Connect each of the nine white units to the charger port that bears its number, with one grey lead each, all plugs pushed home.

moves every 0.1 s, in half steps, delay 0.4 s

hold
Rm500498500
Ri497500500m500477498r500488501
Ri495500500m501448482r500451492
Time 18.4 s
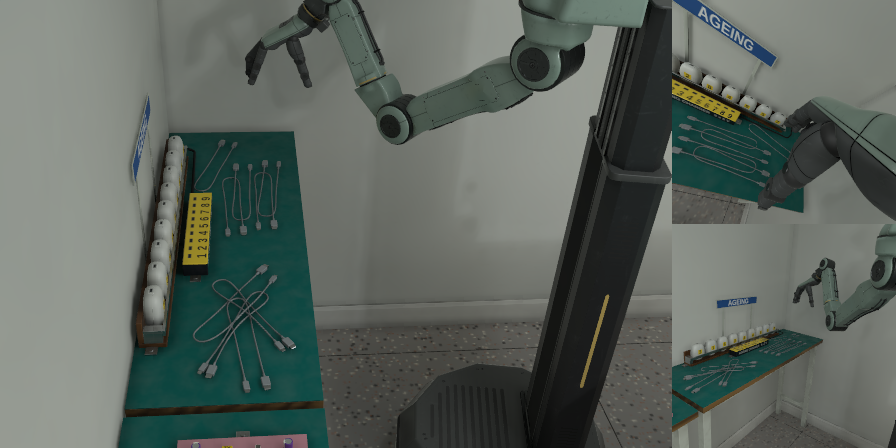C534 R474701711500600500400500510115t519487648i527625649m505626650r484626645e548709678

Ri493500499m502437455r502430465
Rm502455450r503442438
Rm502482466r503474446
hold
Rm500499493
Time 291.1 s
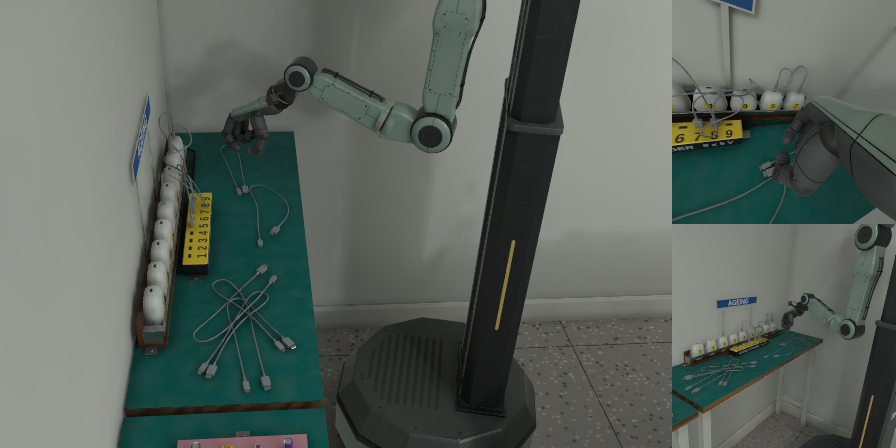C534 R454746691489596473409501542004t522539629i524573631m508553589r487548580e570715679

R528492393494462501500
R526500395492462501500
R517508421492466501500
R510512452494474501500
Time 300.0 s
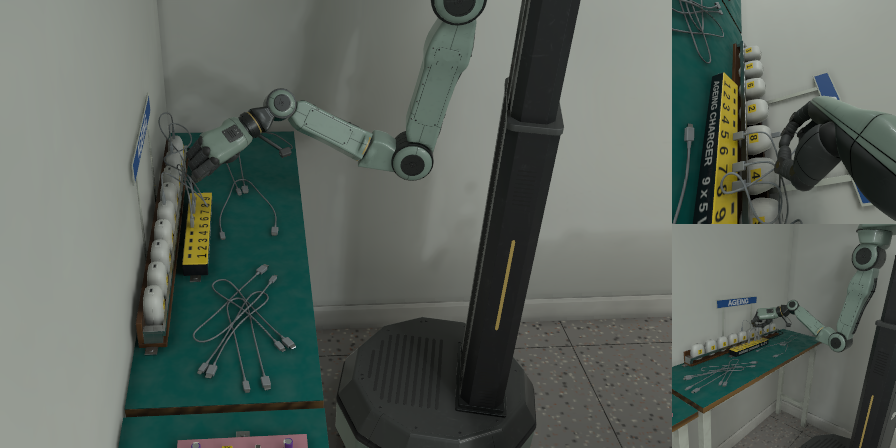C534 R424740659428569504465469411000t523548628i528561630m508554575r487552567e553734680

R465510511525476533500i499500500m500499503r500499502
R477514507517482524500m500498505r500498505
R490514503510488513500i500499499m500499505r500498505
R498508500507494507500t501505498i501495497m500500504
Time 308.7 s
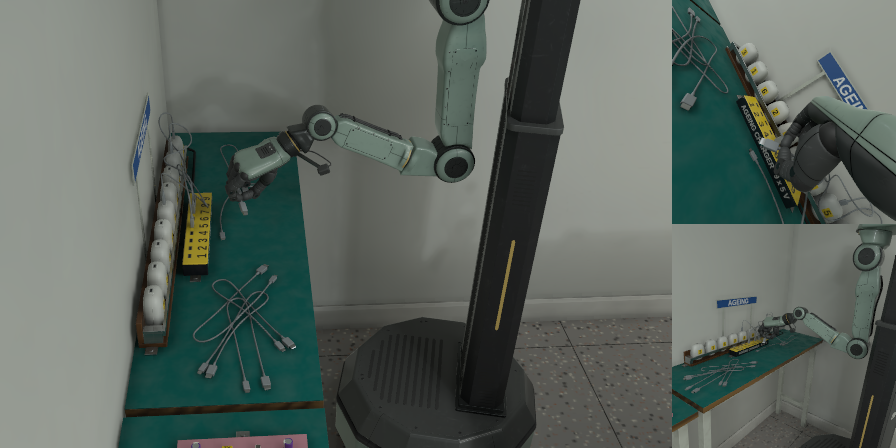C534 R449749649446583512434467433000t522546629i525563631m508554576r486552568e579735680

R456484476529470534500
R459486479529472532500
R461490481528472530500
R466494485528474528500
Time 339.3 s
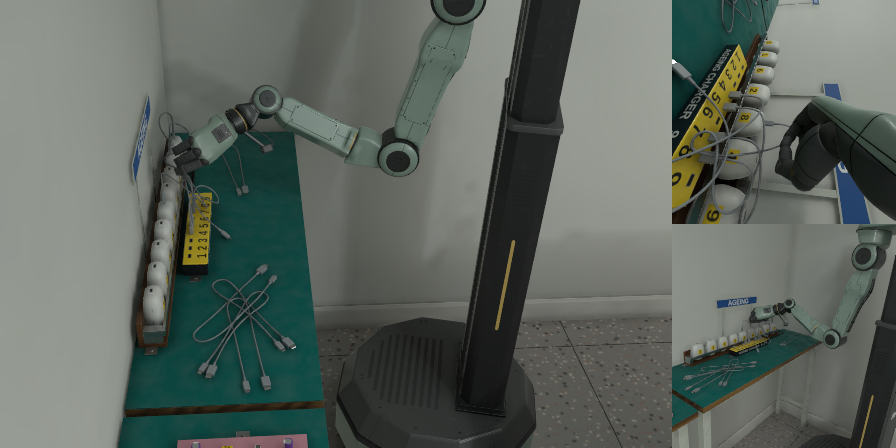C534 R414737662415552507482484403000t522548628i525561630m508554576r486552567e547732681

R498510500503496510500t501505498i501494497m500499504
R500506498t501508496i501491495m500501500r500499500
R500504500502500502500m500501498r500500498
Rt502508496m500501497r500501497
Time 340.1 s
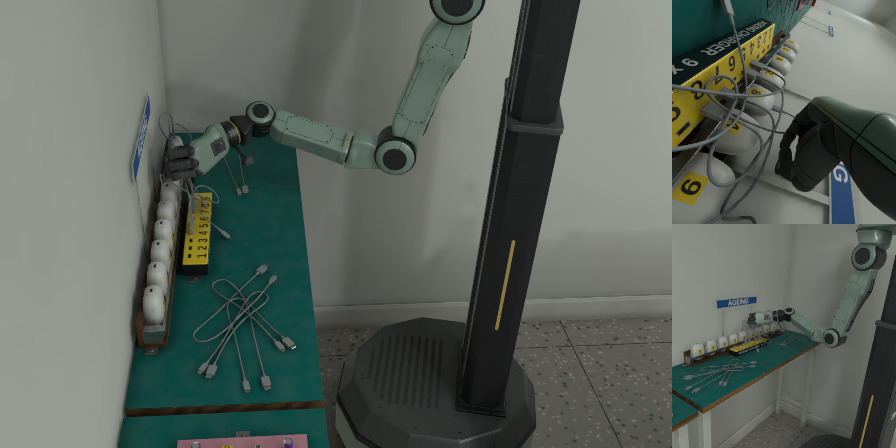C534 R408739664404528502497493400000t521547628i525561630m508554579r486550570e547732682

hold
hold
hold
hold
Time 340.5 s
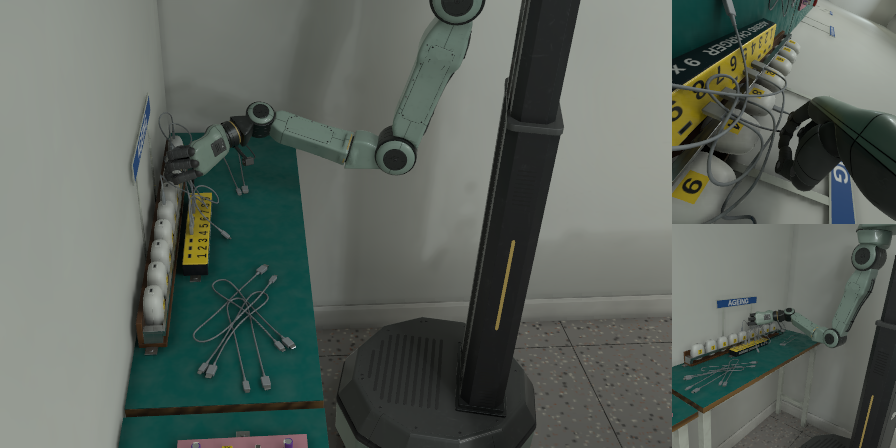C534 R408739664404528502496493400000t522548628i529560630m508554576r486552567e547732682

Rm500501499
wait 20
R504494497499498494500
R511488494498496484500t502505498i498495497m500499502r500499502
R532494485496496470500t501498500i497503499m500499507r500499506
R553506477494496456500t501492501i497511500m500497510r500496509
R571522472495496450500t500492501i498512500m500500508r500498509
R577536469495496448500t500494501i498509501m500500507r500499506
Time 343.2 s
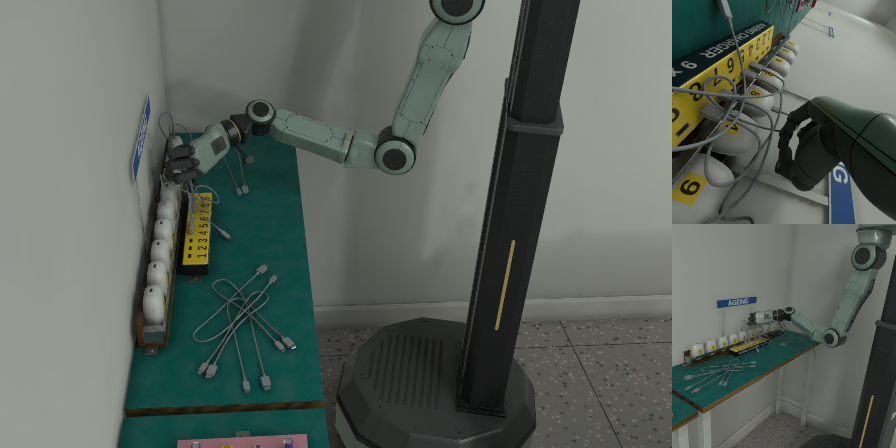C534 R409738663406533500498493400000t522548628i528560630m508554576r486551568e546732682

R576546465493494448500
R574552466493494448500i499500500
R568560466495494446500t500497500i499502500
R558564468495494448500i500502500
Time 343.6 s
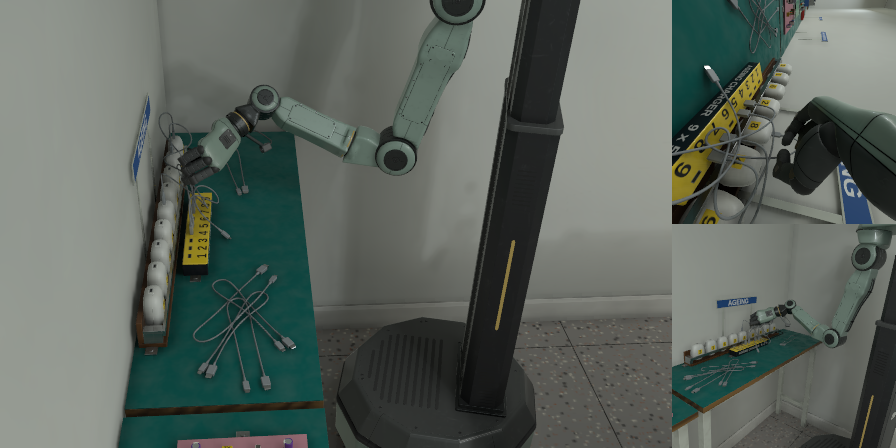C534 R427745656426567495497489401003t522540629i524573630m508553588r486548579e547732682

R535552477495496462500
R512534486497496476500
R503520494498498486500
R500510498499500494500
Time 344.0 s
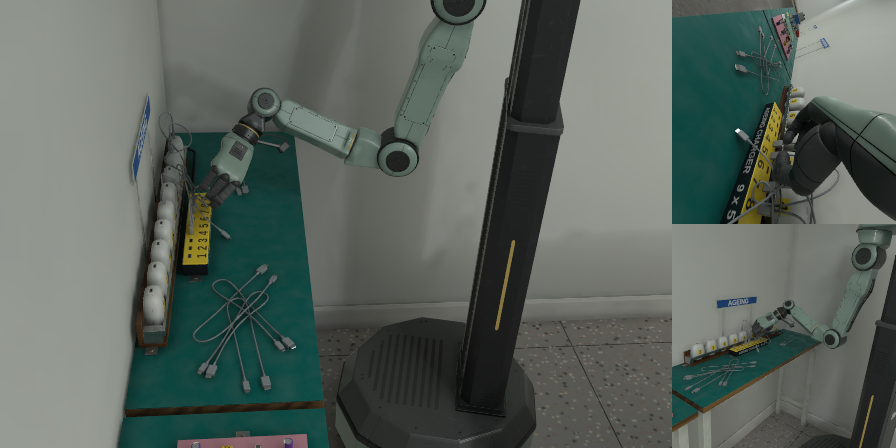C534 R442759649456589489496486401007t522538629i524575630m508553589r486548579e547732681

R500504498
R500502498500498498500
R500502500
hold
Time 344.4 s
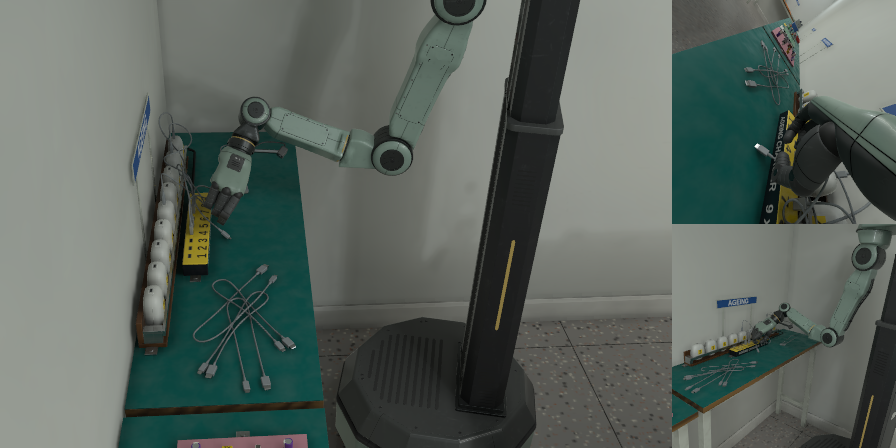C534 R443763648464593488496485401007t522537629i524575631m508553589r486548579e544731680

hold
hold
R500506500502512502500t500502500i500499500
R498512500502522502500t500504499i500497499m500500499r500500499
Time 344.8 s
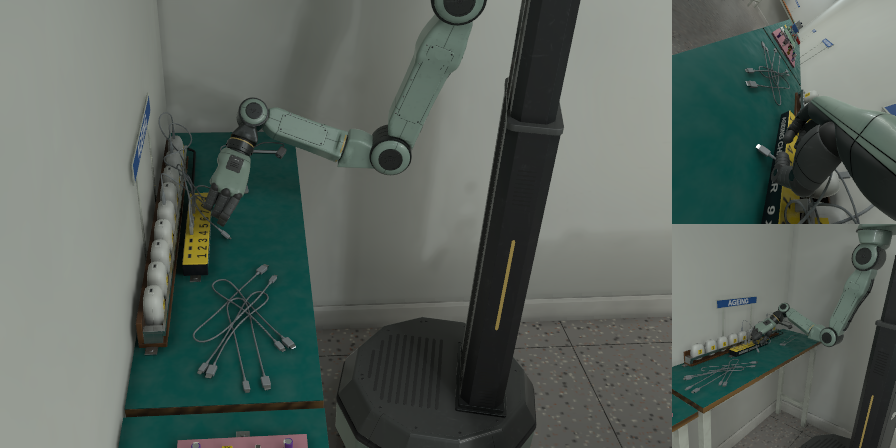C534 R443764647465593487497485401007t522537629i524575631m508553589r486548579e543731681

R496516499502522502500t500502500i500499500m500500501r500500501
R492520499504520501500t500501499i500499499m499500500r501500500
R492524499t501504498i501496498m500500498r500500498
R492524499500504500500t501507497i501493497m500500496r500500496
R492518499m500500496
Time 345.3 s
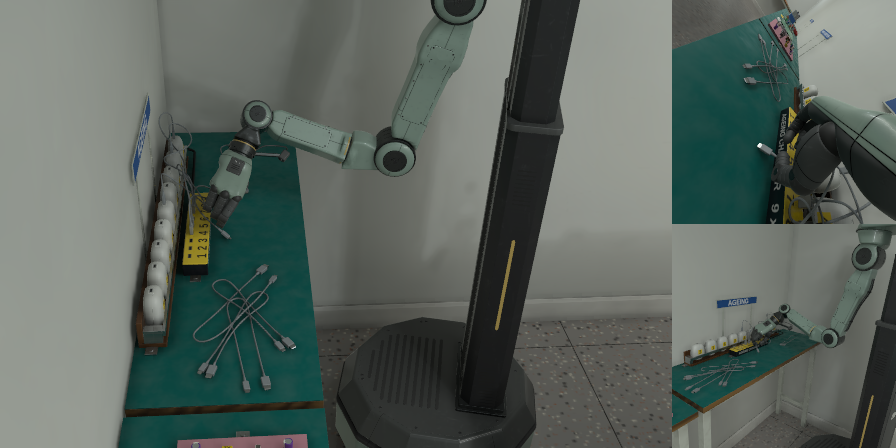C534 R442765648463593492486486402004t522540628i524574630m508553589r486548579e547732680

R496512499t499496502i499503502m500500503r500500503
Rm500500503
R500502500r500500503
Rt500501501i500499501m500500501
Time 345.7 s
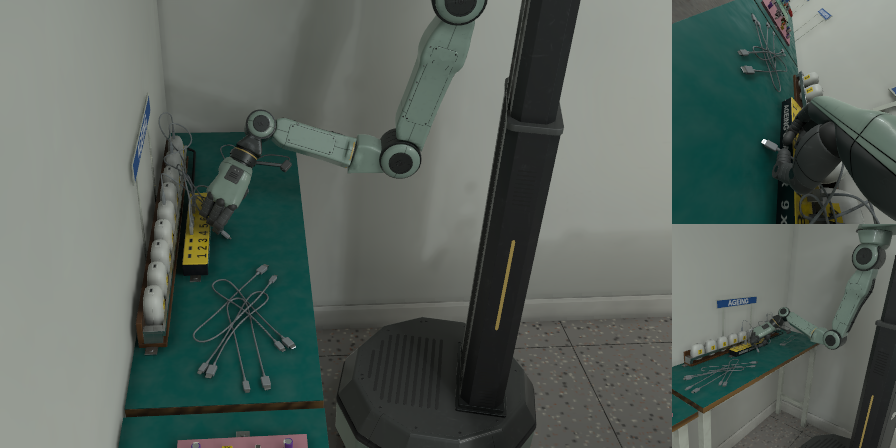C534 R441771648463593496479488403000t523545626i525569628m508552586r487548576e548733679

Rt500506500i500496500
Rt500506500i500495500
Ri501495500
Rt500503500i500495500
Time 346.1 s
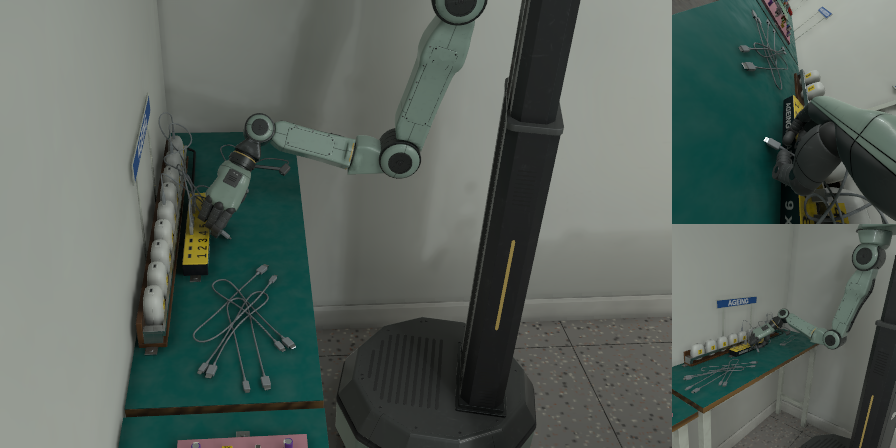C534 R440772647463593496479488403003t522540628i524573630m508552588r487548580e548733679

Rt500503500i501495500
Rt500499500i500499500
Rt501502498i501496498r500500499
Rt501504498i501495498m500500497r500500497
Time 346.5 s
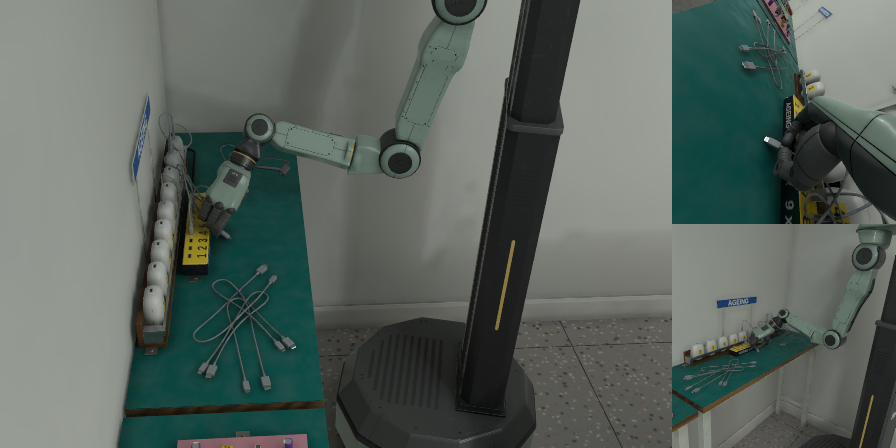C534 R440772647463593496479488403000t522546629i525567631m508552589r487548580e548733679

R502496500i501496498m500500496r500500496
R502490500m500500496
R502482500t500504498i500496498m500500497r500501497
R504476501t500505497m500500496r500500497
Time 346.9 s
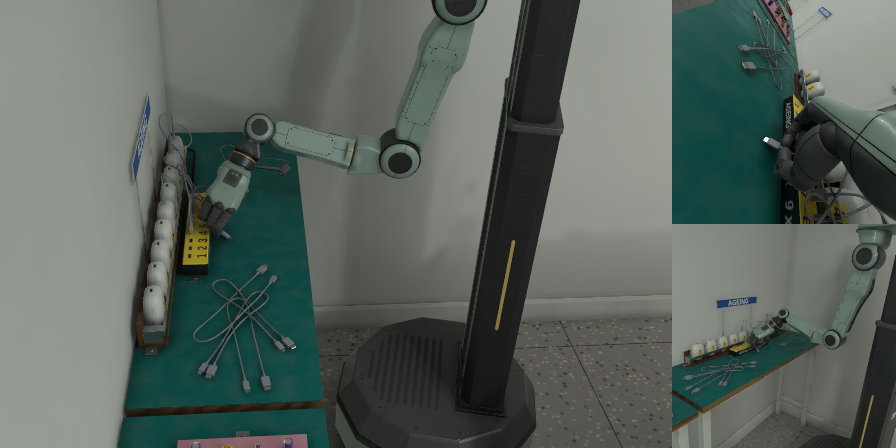C534 R440772647463593496479488403000t522546628i525565631m508552589r487548579e548733679

R504476501t501506497i501495497m500500496r500500497
R504480501i501494497m500500496r500501497
R502486500t501507497m500500496r500501497
R502492500
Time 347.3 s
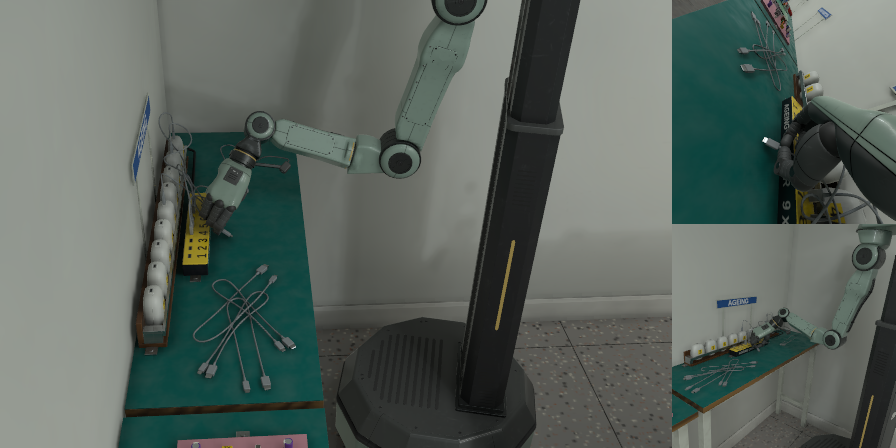C534 R441769647463593496479488403000t522547629i525564631m508552584r487549575e548733679

R500496500t501506497i501495497m500501497r500501497
R500498500t501504498i501496498
Rm500501499r500501498
hold
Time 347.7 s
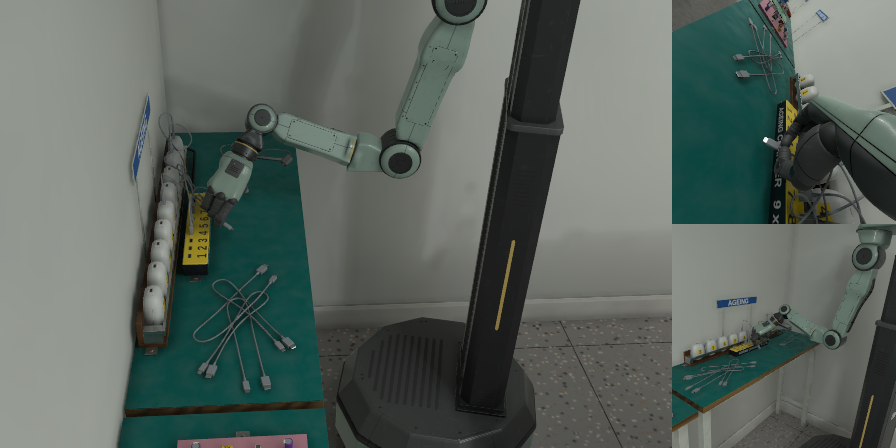C534 R441765648463593496479488403000t522547629i525564631m508552578r487550571e548733679

R500498500
R500480500503500504500
R496456503504500512500
R487430508505498522500
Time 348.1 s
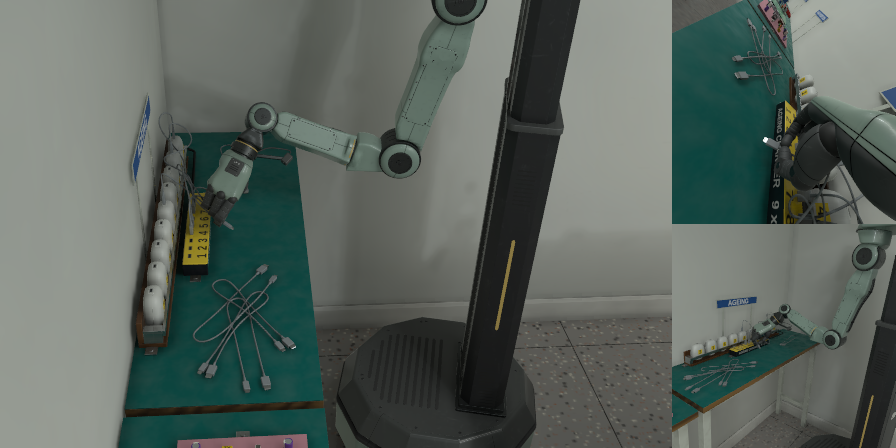C534 R441764648463593496479488403000t522547629i525564631m508554576r487551568e548733679

R476410513506494529500
R464406519507494537500
R453412525510494543500t501505497i501495497
R443424528510494547500t501506497i501494497r500501500
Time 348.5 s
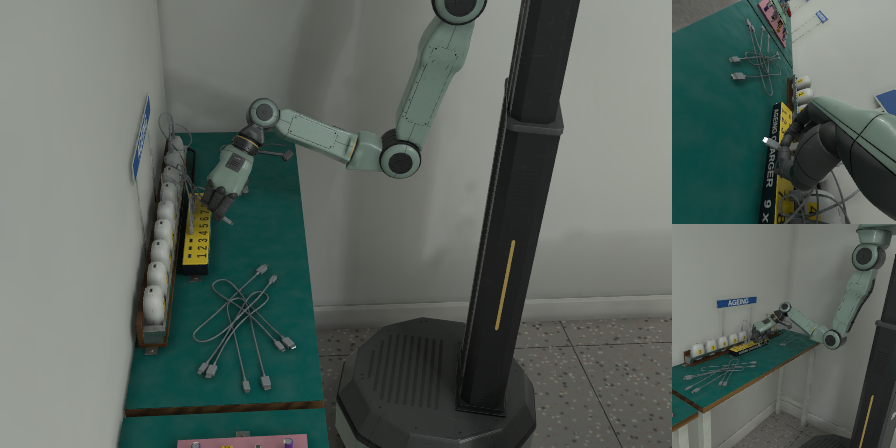C534 R440755648454589498481488403000t523547629i525564631m508554576r487551568e549733679

R438436531511494549500
R438454533511492551500t501507496i501493496
R438474531511492551500t500508496i501492496m500500499
R444498530511494549500t501509495i502492495
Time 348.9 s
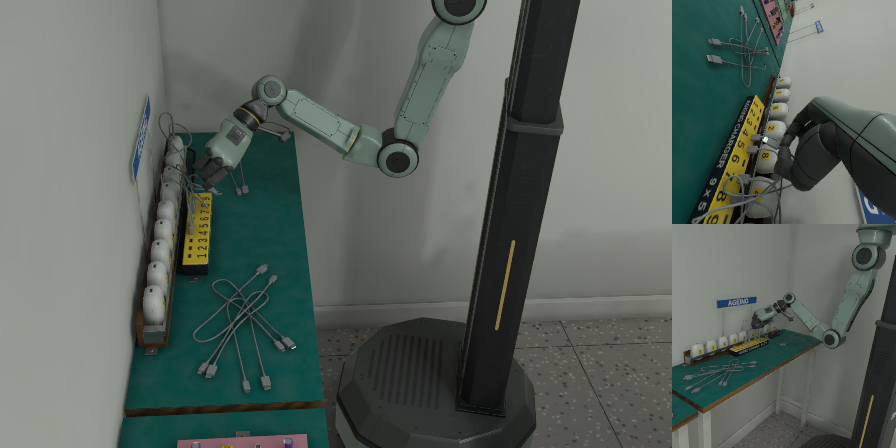C534 R430736653432573501488490401000t523547629i525564631m508554576r487551568e546732680

R453518525510494543500i502491495
R466542519509496537500t501510495
R478558513506498529500
R489552508505498520500
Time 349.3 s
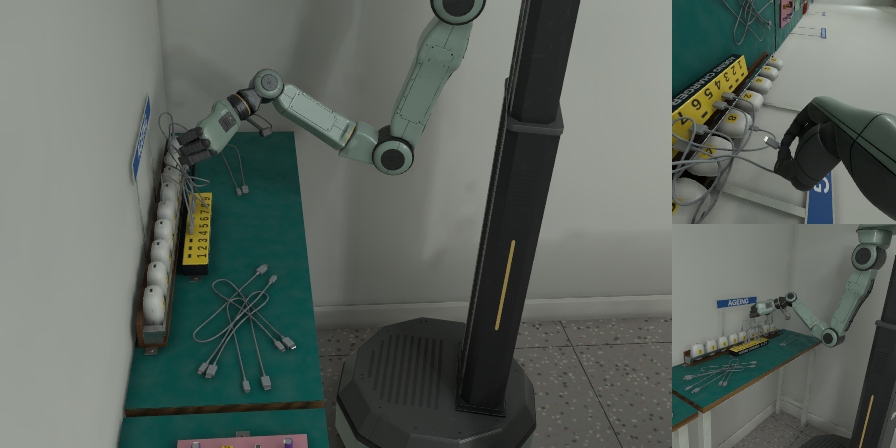C534 R415727660410543501497496400000t522547629i525564631m508554576r487552568e545732682

R497536505503498510500t501508496i501492496r500500499
R500522502501500504500i501493496
R500514500500500502500t500505497i500495497
hold
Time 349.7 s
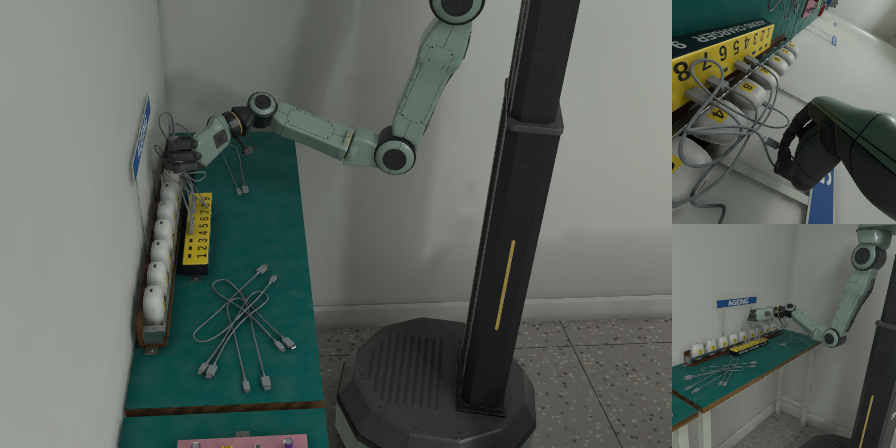C534 R408735664402519500501501400000t523547629i526564631m508554575r487552568e547732682

Rm500500501r500500501
hold
hold
hold
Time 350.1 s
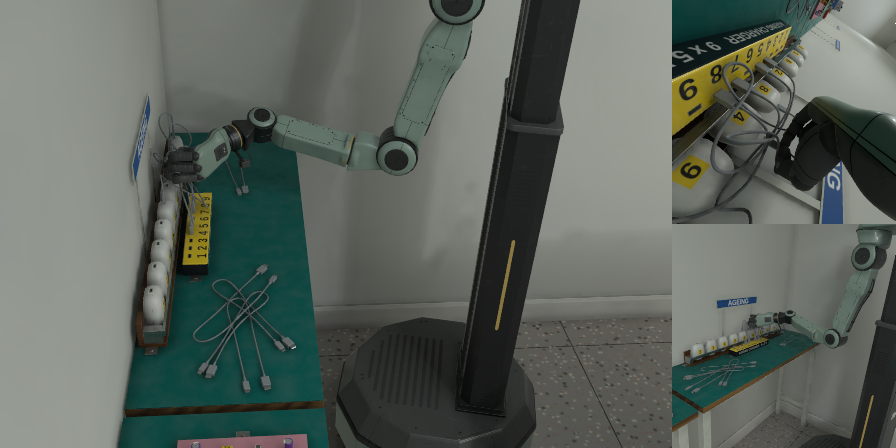C534 R408739664401515499501502400000t522547629i525564631m508554575r487552567e548732682

R500490500
R500480500
R500476500
R502476500
R500478500
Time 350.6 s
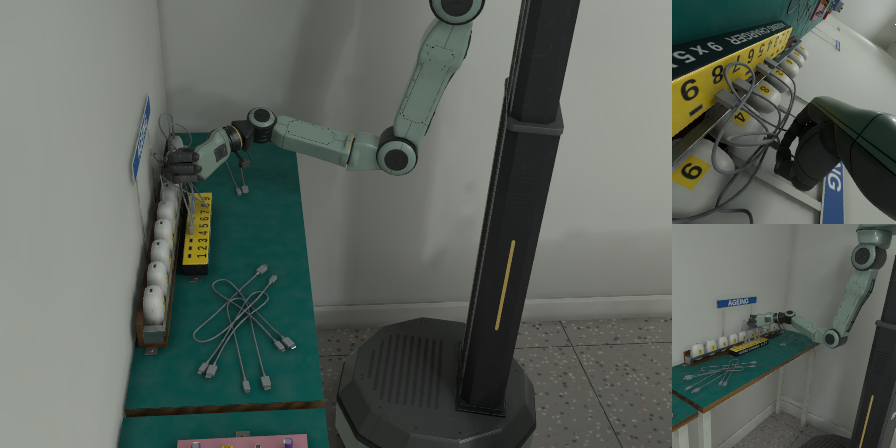C534 R408739664401515499501502400000t522547629i525564631m508554576r487552568e548732682

R500482500
R500488500
R500494500
R500496500500500502500
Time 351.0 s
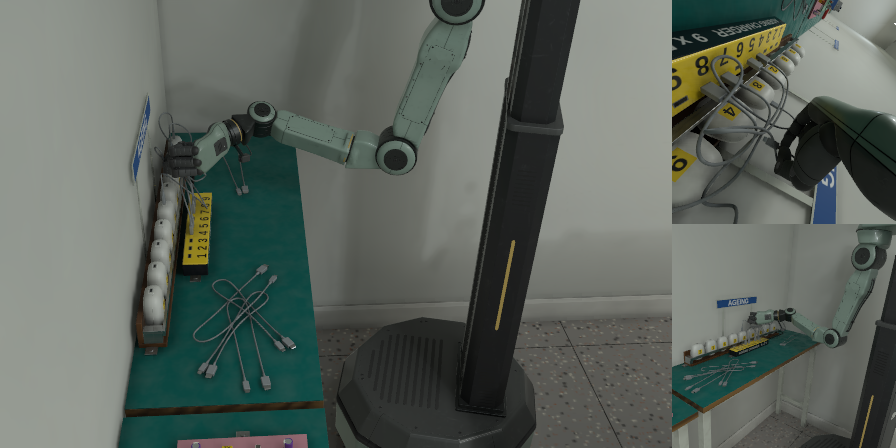C534 R408734664401515499501502400000t522547629i525564631m508554576r487552568e547732682

hold
hold
hold
hold
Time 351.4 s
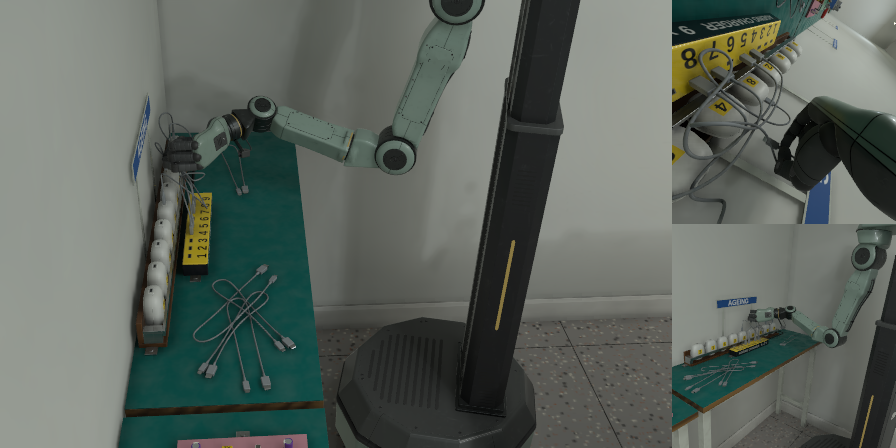C534 R408731664401515499501502400000t522547629i525564631m508554576r487552568e547732683

R500508500499498504500
R500518500497498506500
R498530500497498506500
R498536500
R500530502
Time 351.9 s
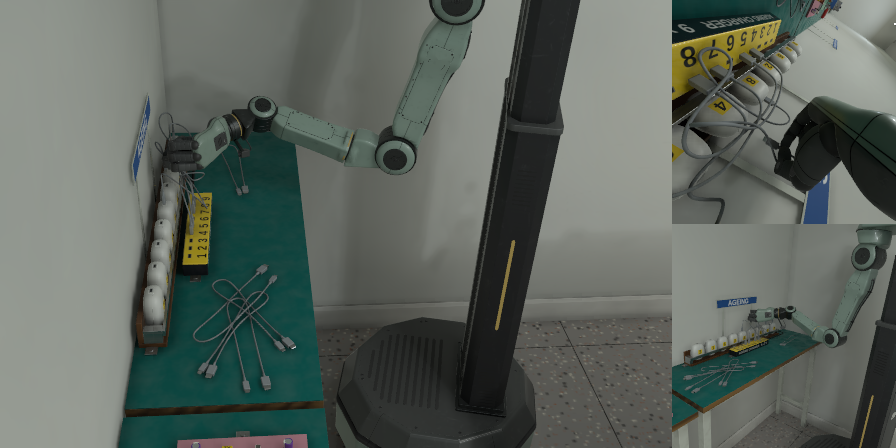C534 R408732664401513498502502400000t522547629i525564631m508554576r487552568e547732683

R502520500
R500514500
R500512500
R500510500
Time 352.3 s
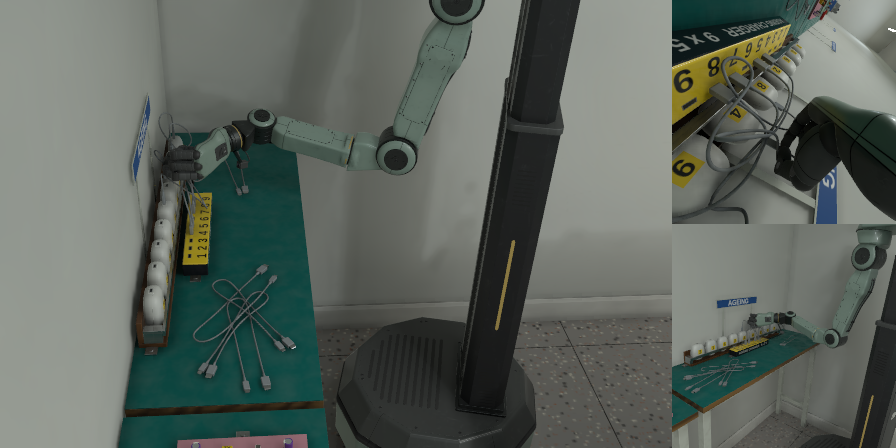C534 R408738664401510497503500400000t522547629i525564631m508554576r487552568e548732683

R500512500
R500514500
R500516500t501506497i501494497
Rt502507496i501493496
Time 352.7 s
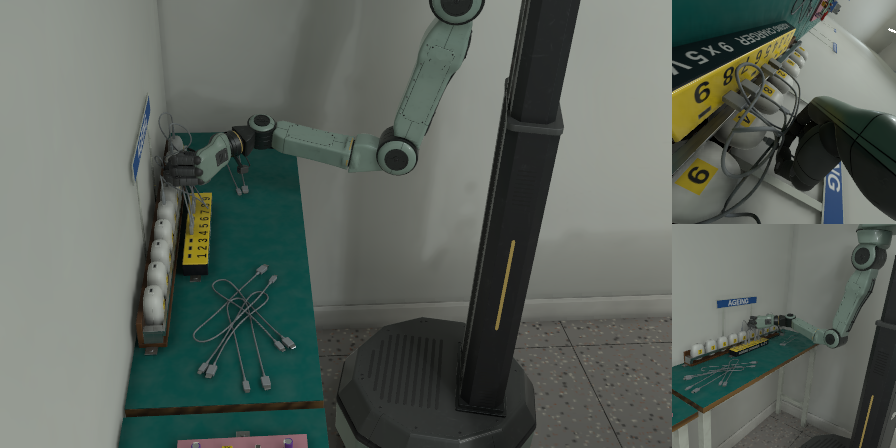C534 R408741664401510497503500400000t522547629i525564631m508554576r487552568e548732683

Rt503508496i502492495
Rt503509496i502491495m500500499
Rt503510495i502490494
Rr500500499
